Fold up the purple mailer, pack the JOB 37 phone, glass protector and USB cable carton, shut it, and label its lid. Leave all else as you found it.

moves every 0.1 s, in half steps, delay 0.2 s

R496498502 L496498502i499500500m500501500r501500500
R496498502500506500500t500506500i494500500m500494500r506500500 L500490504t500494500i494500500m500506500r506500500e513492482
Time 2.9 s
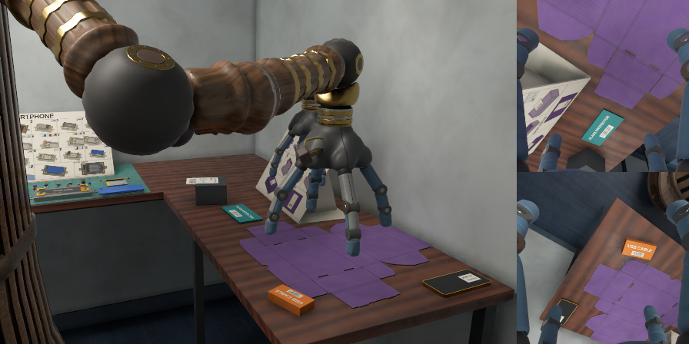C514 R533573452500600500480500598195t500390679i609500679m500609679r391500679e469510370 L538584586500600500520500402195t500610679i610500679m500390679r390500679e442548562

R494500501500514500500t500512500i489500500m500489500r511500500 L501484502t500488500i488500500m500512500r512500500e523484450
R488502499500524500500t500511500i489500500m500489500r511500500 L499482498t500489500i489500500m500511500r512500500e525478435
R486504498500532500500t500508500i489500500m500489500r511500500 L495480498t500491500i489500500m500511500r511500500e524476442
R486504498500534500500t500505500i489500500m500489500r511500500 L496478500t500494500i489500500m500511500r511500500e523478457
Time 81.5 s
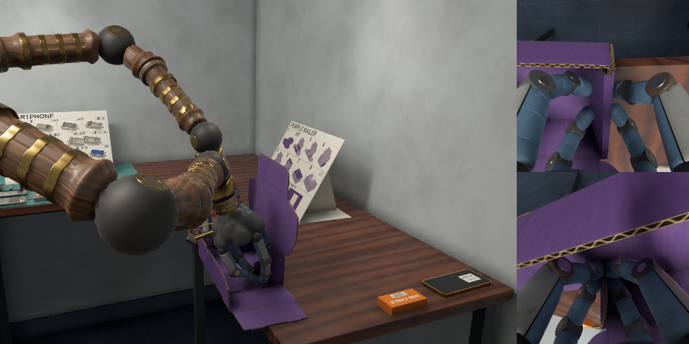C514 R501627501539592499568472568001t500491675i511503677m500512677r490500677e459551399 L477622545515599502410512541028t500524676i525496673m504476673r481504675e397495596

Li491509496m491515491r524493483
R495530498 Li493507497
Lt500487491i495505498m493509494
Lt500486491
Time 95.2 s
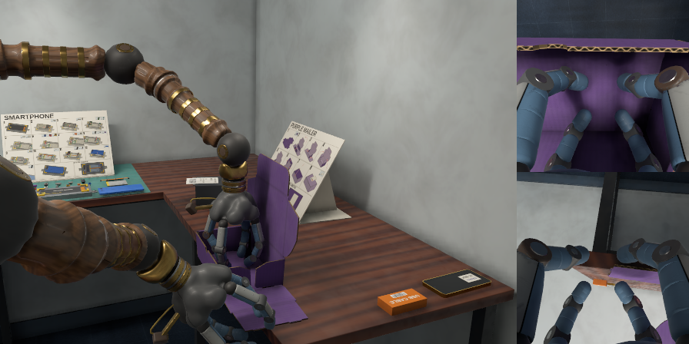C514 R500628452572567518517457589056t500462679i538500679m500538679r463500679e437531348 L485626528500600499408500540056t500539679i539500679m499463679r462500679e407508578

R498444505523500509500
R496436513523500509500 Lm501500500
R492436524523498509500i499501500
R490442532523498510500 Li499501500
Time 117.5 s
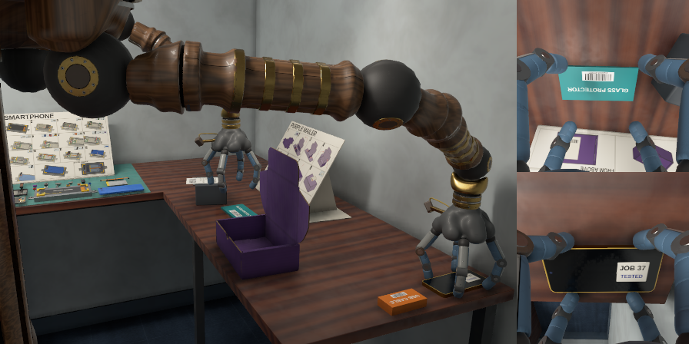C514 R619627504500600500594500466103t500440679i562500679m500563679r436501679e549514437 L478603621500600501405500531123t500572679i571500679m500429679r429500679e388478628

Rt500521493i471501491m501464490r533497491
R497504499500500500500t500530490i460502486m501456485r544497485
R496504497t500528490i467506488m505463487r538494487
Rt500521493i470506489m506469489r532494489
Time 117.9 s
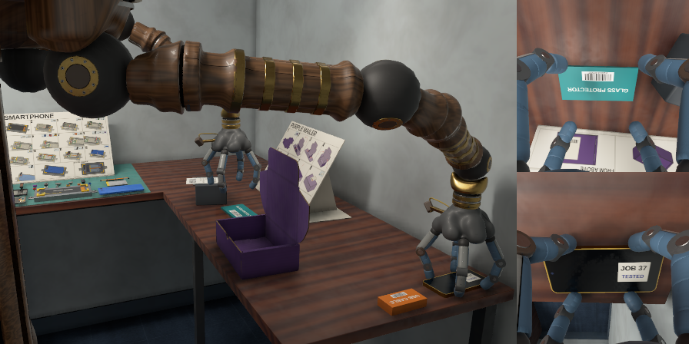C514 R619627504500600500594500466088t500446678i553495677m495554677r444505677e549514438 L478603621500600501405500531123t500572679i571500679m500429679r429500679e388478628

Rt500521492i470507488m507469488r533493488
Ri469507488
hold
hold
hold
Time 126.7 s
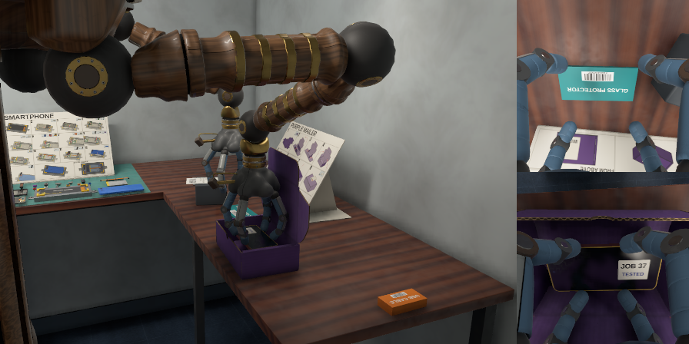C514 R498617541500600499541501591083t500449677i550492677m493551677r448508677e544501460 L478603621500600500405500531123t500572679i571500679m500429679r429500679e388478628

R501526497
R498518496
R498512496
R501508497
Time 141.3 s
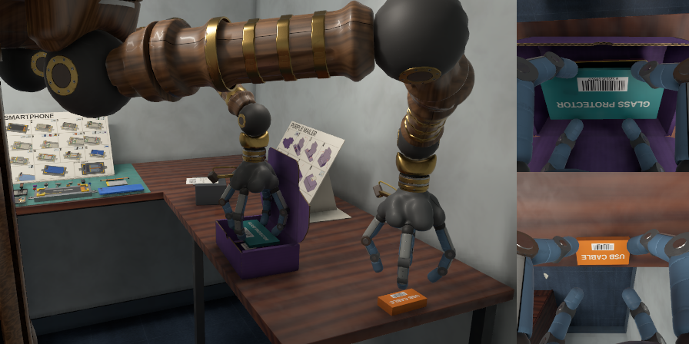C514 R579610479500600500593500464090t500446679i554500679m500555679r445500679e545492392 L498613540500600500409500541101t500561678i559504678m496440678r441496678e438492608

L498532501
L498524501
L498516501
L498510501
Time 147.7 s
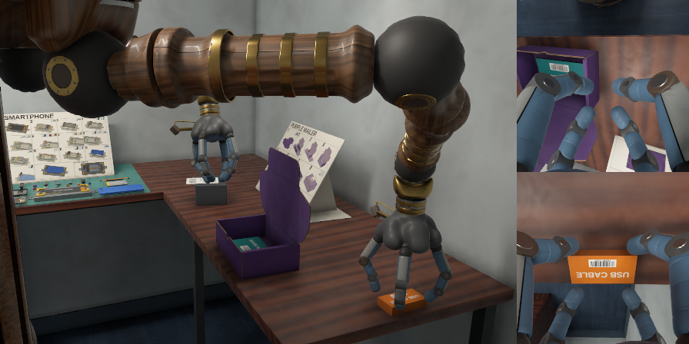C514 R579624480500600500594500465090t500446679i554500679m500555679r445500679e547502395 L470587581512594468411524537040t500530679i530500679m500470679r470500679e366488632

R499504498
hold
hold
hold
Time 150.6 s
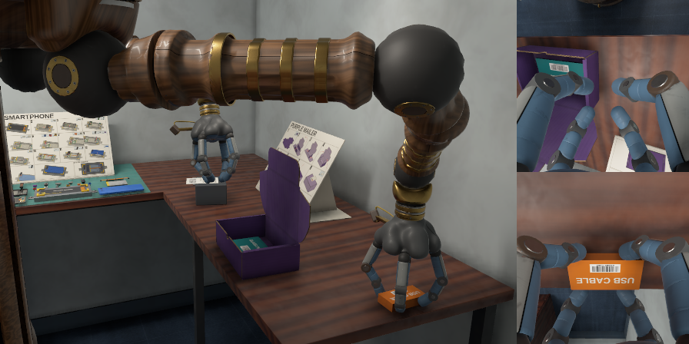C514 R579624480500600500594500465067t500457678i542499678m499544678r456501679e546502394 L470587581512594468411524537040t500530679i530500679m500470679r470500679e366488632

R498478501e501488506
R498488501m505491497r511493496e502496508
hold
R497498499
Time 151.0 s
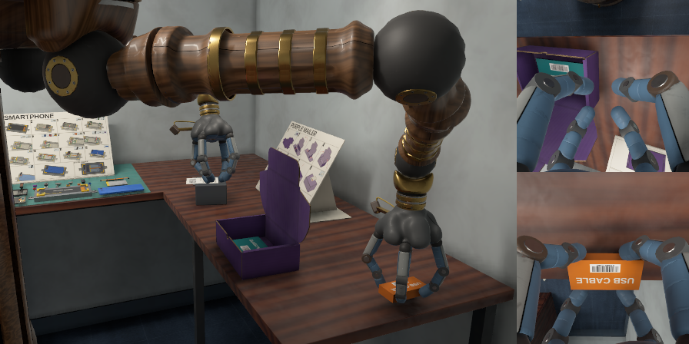C514 R579619480500600500594500465067t500457679i542499678m498544678r456501679e546499394 L470587581512594468411524537040t500530679i530500679m500470679r470500679e366488632

hold
R495496498500498500500
R476492492500492500500
R451488485499484498500
R426482480499476498500e492478480
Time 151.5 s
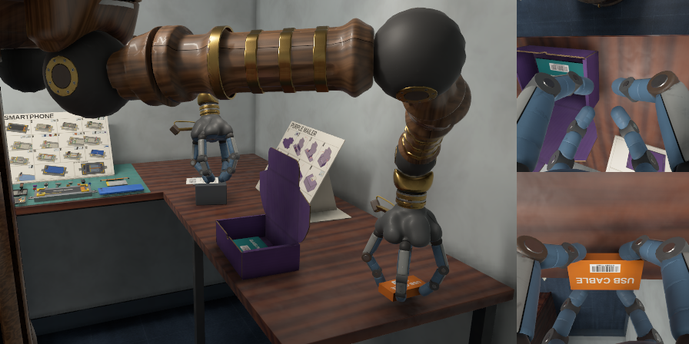C514 R578619480500600500594500466067t500457679i542499678m499544678r456501679e546498393 L470587581512594468411524537040t500530679i530500679m500470679r470500679e366488632

R411476476500472500500e488470472
R404474480501470502500e488470477
R401474484499468503500e490472480
R400474489499468503500e493474495
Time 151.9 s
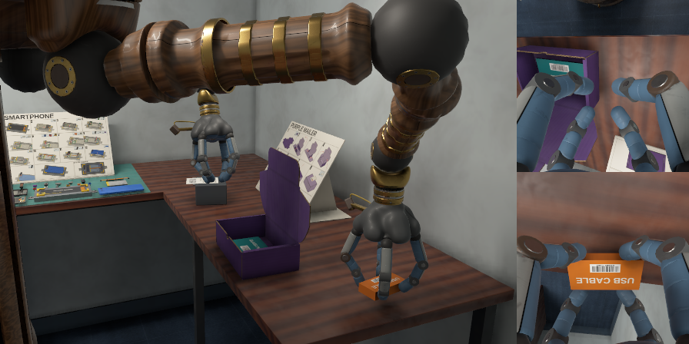C514 R561615475501600500599499484067t500457679i542499678m499544678r456501679e543491386 L470587581512594468411524537040t500530679i530500679m500470679r470500679e366488632

R401474495500468500500i491506497m506491497e495474498
R400472502501466502500e497478508
R401472509499466503500e503480519
R403474517498466501500e509484531
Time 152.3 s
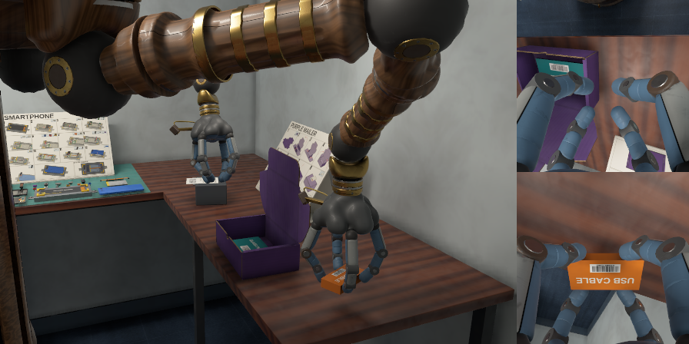C514 R539609474501600500600499509067t500457679i542499678m499544678r456501679e541484384 L470587581512594468411524537040t500530679i530500679m500470679r470500679e366488632

R405474525499466503500e512488545
R412476535499466503500e515492560
R418478542498464501500e519498571
R425480555500464500500e519502585
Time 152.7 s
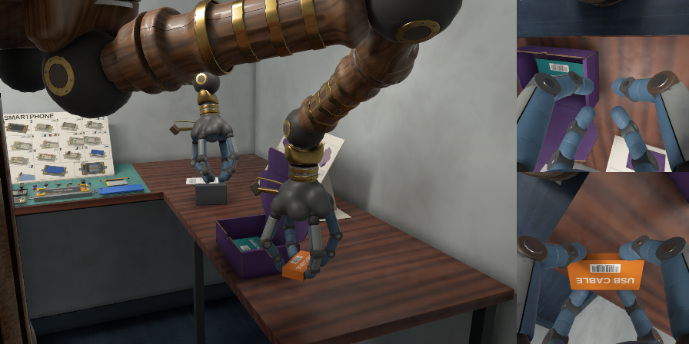C514 R518603479500600500594500535067t500457678i542499678m499544678r456501679e543480394 L470587581512594468411524537040t500530679i530500679m500470679r470500679e366488632

R432484565501466502500e518504595
R439488574499466503500e517508602
R449490580501466502500e510512605
R460494588501466502500e503516606
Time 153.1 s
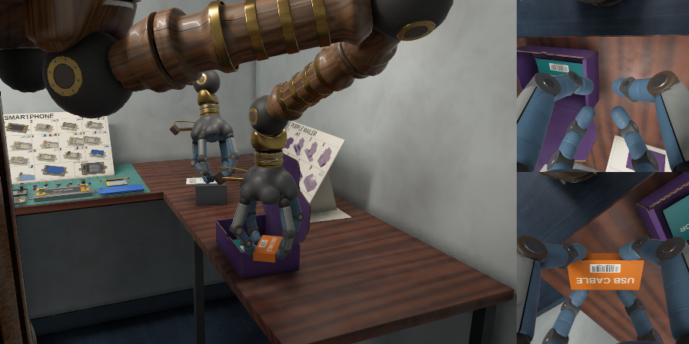C514 R503599492500600500581500559067t500457678i542499678m499544678r456501679e547481414 L470587581512594468411524537040t500530679i530500679m500470679r470500679e366488632

R470496594500468500500m507491497e499518606
R478500597500470500500e497524598
R487504597503470501500e493524587
R496506597503472501500e489522582
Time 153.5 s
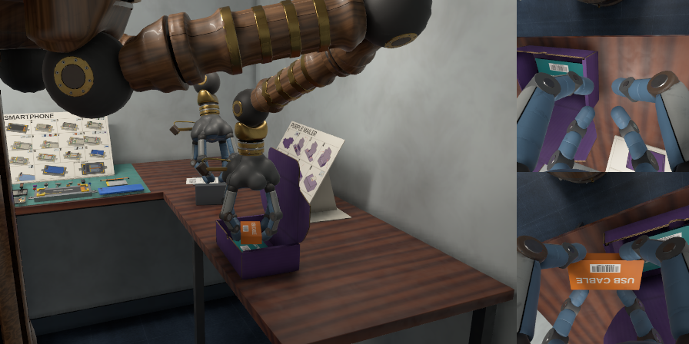C514 R495599512500600499563501578067t500457678i543499678m499544678r456501679e547484438 L470587581512594468411524537040t500530679i530500679m500470679r470500679e366488632

R501506592502476499500e488524576
R504506577502482499500e488524563
R504506556503486501500e489516544
R503502528503492501500e495512521
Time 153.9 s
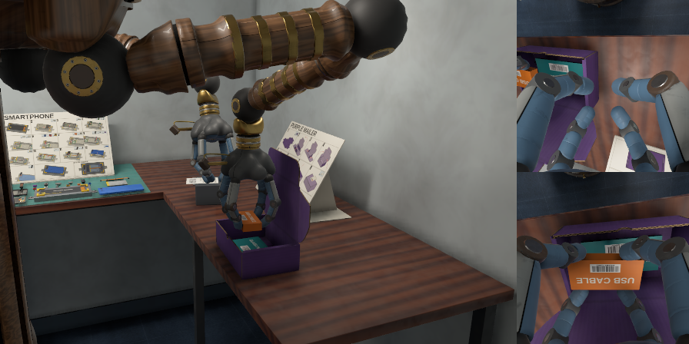C514 R494600534500600499546501589067t500457678i543499678m499544678r456501678e544488455 L470587582512594468411524537040t500530679i530500679m500470679r470500679e366488632

R501498506
R501498497
hold
hold
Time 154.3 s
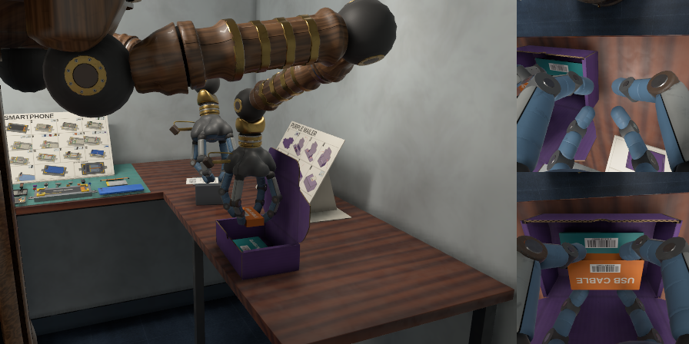C514 R495601540499600499541501591067t500457678i543499678m499544678r456501678e544490457 L470587581512594468411524537040t500530679i530500679m500470679r470500679e366488632

hold
R500500496
hold
hold
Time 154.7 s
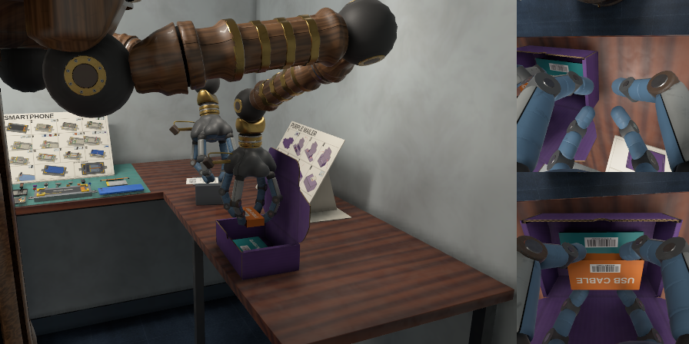C514 R495601540500600500542500591067t500457678i543499678m499544678r456501678e544490457 L470587582512594468411525537040t500530679i530500679m500470679r470500679e366488632

R501498497
hold
hold
R504510498
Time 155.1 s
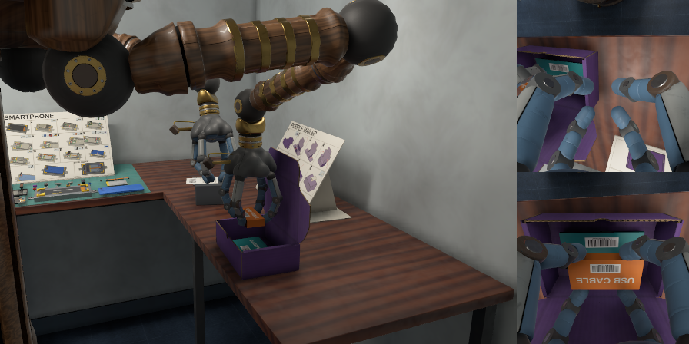C514 R495601540500600500542500591067t500457678i543499678m499544678r456501678e544490457 L470587581512594468411524537040t500530679i530500679m500470679r470500679e366488632

R507522501
R510532502
R512538501
R508544498e500528509
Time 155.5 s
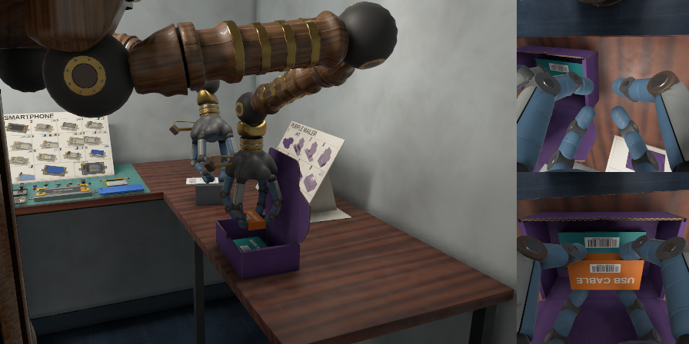C514 R496605540499600500542500591067t500457678i543499678m499544678r456501678e544493457 L470587582512594468411524537040t500530679i530500679m500470679r470500679e366488632

R504544500
R502540499
R501536497
R501528497
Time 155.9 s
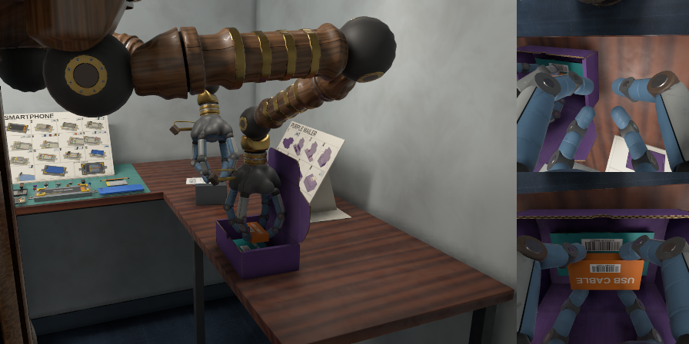C514 R498615541499600500542501591067t500457678i543499678m499544678r456501678e544499459 L470587582512594468411524537040t500530679i530500679m500470679r470500679e366488632

R498520496
R499512498
R499508498
Re498500505
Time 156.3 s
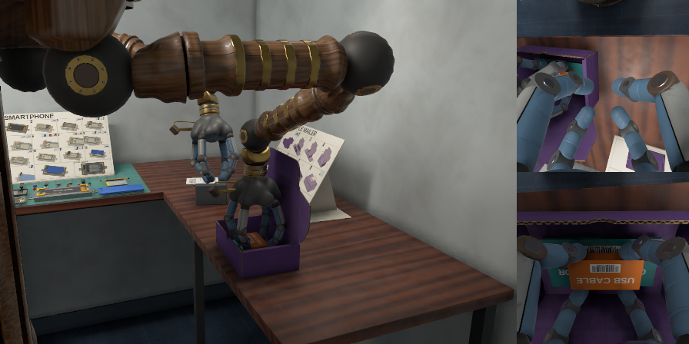C514 R498621541499600500542501591067t500457678i543499678m499544678r456501678e544503460 L470587581512594468411524537040t500530679i530500679m500470679r470500679e366488632

hold
R501498497
hold
hold
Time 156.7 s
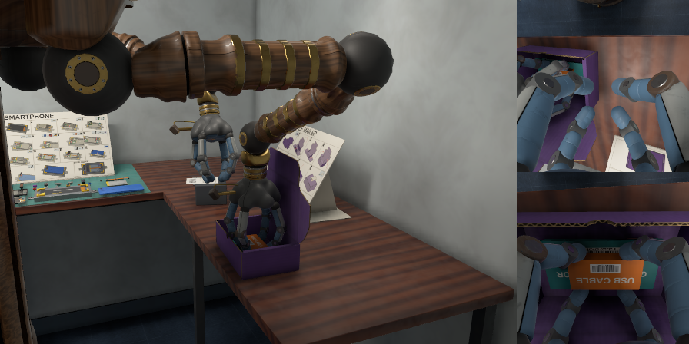C514 R498621541500600500542500591067t500457678i543499678m499544678r456501678e544503460 L470587582512594468411524537040t500530679i530500679m500470679r470500679e366487632

hold
Rt500504499i495504499m504496499r506496499
Rt500499500i499500500m500499500r501500500
Ri501500500m500501500r499500500
Rt500498500i502500500m500502500r498499500
Rt500498500i502501500m501502500r498499500
Rt500497500i503501500m501503500r497499500
Rt500492500i508502500m501507500r493499500
Ri507501500m501507500
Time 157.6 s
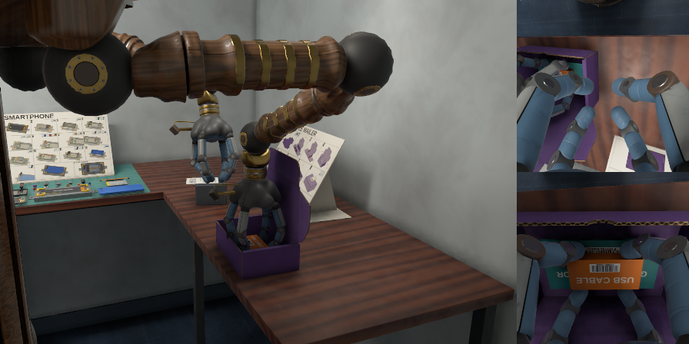C514 R498621541500600500542500591073t500454679i546499679m499547679r453501679e544503460 L470587582512594468411524537040t500530679i530500679m500470679r470500679e366487632

Rt500496500m501504500r496499500
hold
hold
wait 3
R498492496
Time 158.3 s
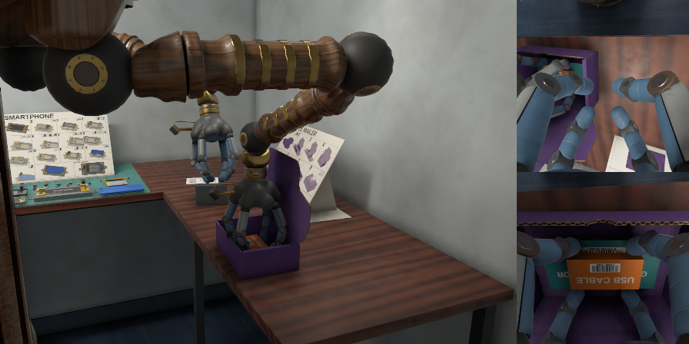C514 R498621541500600500542500591086t500447679i552500679m500552679r447500679e544503460 L470587582512594468411524537040t500530679i530500679m500470679r470500679e366487632

R498484496
R499472498t500495500i506500500m500506500r495500500
R499458498t500493500i507500500m500507500r493500500
R496452497e497470499
R495454496i503500500
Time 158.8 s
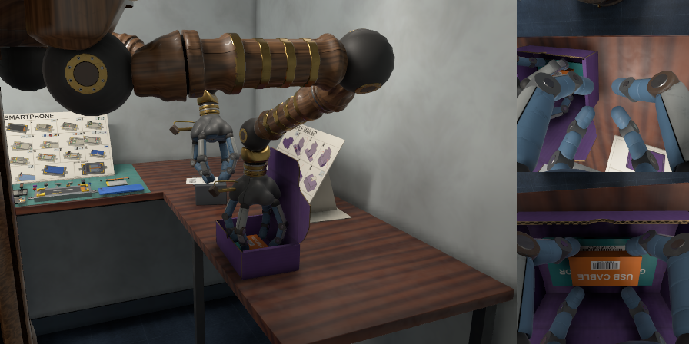C514 R498617541500600500542500591091t500445679i555500679m500555679r445500679e545500459 L470587582512594468411524537040t500530679i530500679m500470679r470500679e366487632

R496466497
R498484496
hold
hold
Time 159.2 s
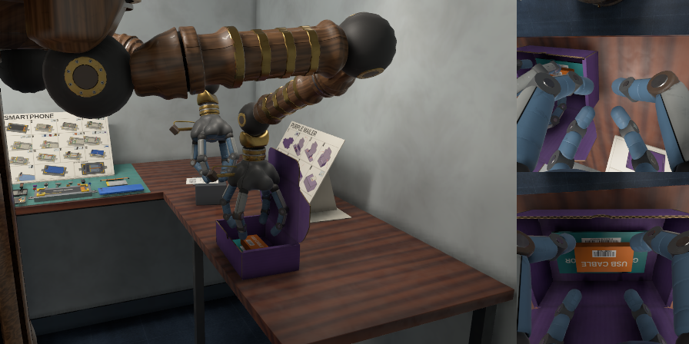C514 R497609541500600500542500591099t500440679i559500679m500559679r440500679e544495458 L470587581512594468411525537040t500530679i530500679m500470679r470500679e366488632

R496482488502500499500t500503500i497500500m500498500r503500500
R494464476505500502500t500509500i492500500m500492500r509500500
R498454454512500505500t500512500i488500500m500488500r513500500
R506456434517500507500t500512500i488500500m500488500r513500500e519466398
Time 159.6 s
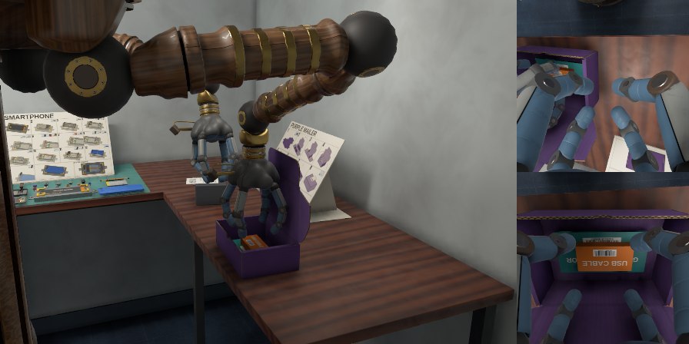C514 R497606539500600501542499591097t500442679i558500679m500559679r442500679e545492454 L470588582512594468411525537040t500530679i530500679m500470679r470500679e366488632

R514460423522500507500t500512500i488500500m500488500r513500500e512456381
R519466416523500509500t500512500i488500500m500488500r513500500e510474355
R519470416523500510500t500512500i488500500m500488500r513500500e503492341
R518472418523500510500t500507500i488500500m500488500r506500500e491498340
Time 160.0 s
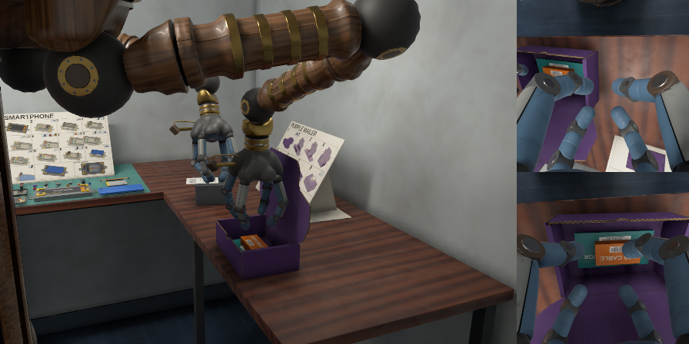C514 R499597525496599515542488590066t500458679i544500679m500544679r457500679e548484427 L470587581512594468411525537040t500530679i530500679m500470679r470500679e366488632

R518472421522500511500t500505500i494500500m500495500r507500500e480504344
R520472422521500510500t500504500i495500500m500495500e467506346
R519474425521500510500t500507497i491500496m500492496r511500496e456508350
R514478436520500508500t500501500i498500500m500497500r502500499e451510372
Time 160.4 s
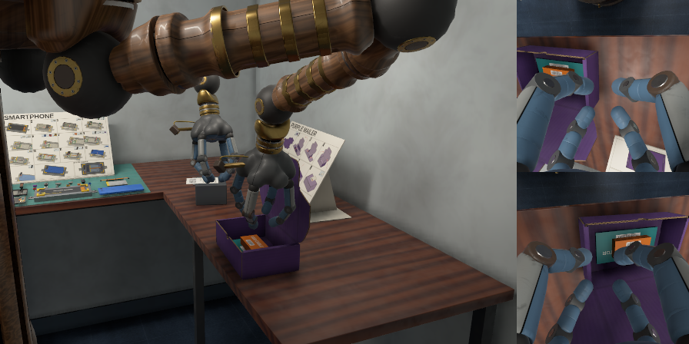C514 R503590508488594532543476587045t500468679i532500679m500533679r468500680e543484391 L470587581512594468411525537040t500530679i530500679m500470679r470500679e366488632

R510482450514500506500r499500500
R506490472508500503500
hold
hold
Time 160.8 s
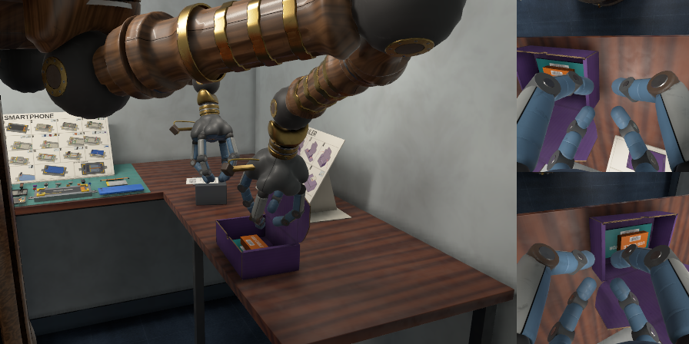C514 R506586496484588544545467583039t500470679i529500679m500529679r471500678e534485369 L470587581512594468411524537040t500530679i530500679m500470679r470500679e366488632

hold
hold
hold
R496498497
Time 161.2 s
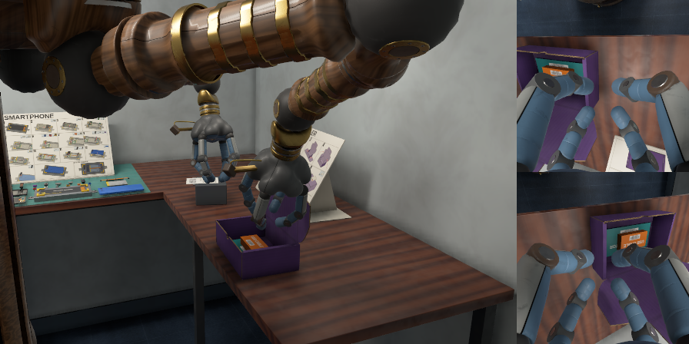C514 R506586496484588544545466583040t500470679i529500679m500530679r471500679e534485369 L470587581512594468410524537040t500530679i530500679m500470679r470500679e366488632

R495498498
hold
hold
hold
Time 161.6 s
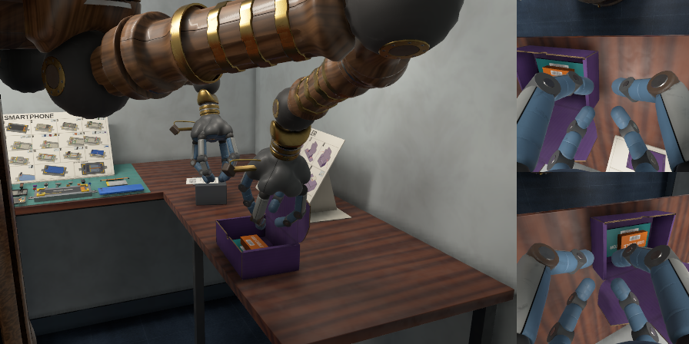C514 R506586496484588544545466583040t500470679i529500679m500530679r471500679e534485369 L470587581512594468411524537040t500530679i530500679m500470679r470500679e366488632

R499500498
R501500497 L501498497 B500501500
R503498496 L503498496 B499502500
R504498498 L505500497 B498503500
R504498495 L504500495 B498504500
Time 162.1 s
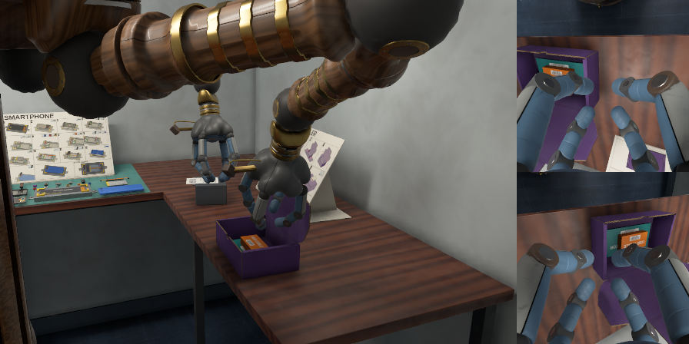C514 R506586496484588544545466583040t500470679i529500679m500530679r471500679e533485369 L470587581512594468410524537040t500530679i530500679m500470679r470500679e366488632

R506498495 L506498495 B498505500
R511500494 L509498495 B497505500
R512500494 L511500494 B496506500
R513498491 L511498492 B496507500
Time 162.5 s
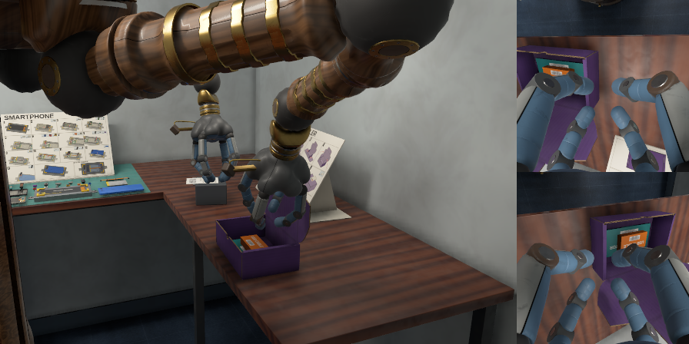C514 R506586496484588544544466583040t500470679i529500679m500530679r471500679e531485368 L470587581512594468411524537040t500530679i530500679m500470679r470500679e367488633

R513498491 L513498491e524496499 B496508500
R514500493 L515498490e530496498 B495509500
R516500492 L518498491e527504500 B495510500
R518498491 L518498491 B495510500
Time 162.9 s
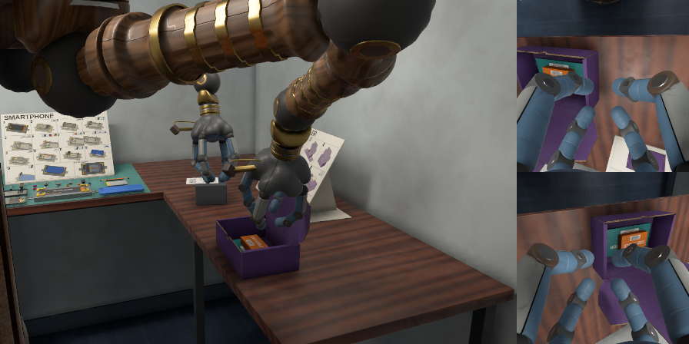C514 R506586496484588544545466583040t500470679i529500679m500530679r471500679e526485368 L470587581512594468410524537040t500530679i530500679m500470679r470500679e367488635

R520498490 L520500490 B494510500
R521498489 L521500489 B494511500
R522498486500498500500 L520498487 B494512500
R523498488e496500497 L522498486 B493513500
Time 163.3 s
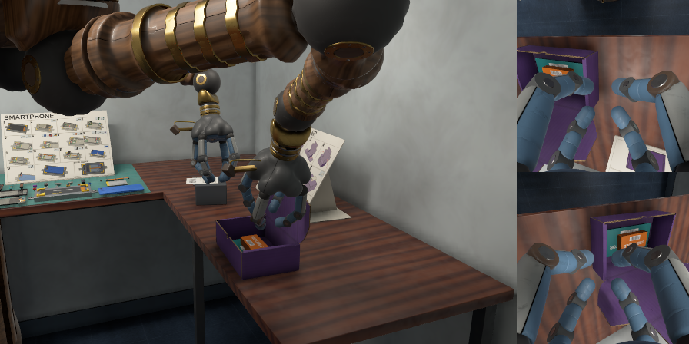C514 R506586496484588544545466583040t500470679i529500679m500530679r471500679e519486367 L470587581512594468410524537040t500530679i530500679m500470679r470500679e367489637

R523500488 L523498488 B493513500
R523498488 L523498488 B493513500
R525498487 L525498487e537502494 B493514499
R527500486 L526500484e539500493 B492514499
